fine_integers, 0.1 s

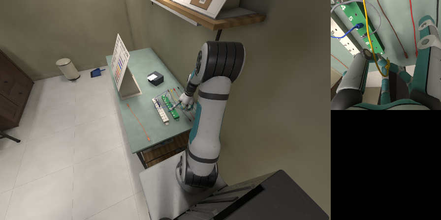R 459 -199 88, -3 20 -98, -98 -18 0, 5, tips 0 -10 132, 101 -33 139, 7 11 133, -6 6 130, -104 -34 137. Base. Head -25 51. Camera 11 153 780, 57 -27 -78, -42 -91 0
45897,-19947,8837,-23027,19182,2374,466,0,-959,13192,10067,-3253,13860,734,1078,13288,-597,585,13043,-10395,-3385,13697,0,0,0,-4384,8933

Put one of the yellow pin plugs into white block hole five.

43543,-22485,12150,-24438,18950,937,0,0,-359,12792,9367,-3053,14260,234,378,12788,-297,385,12843,-10091,-3250,13943,0,-1,-3,-4382,8934
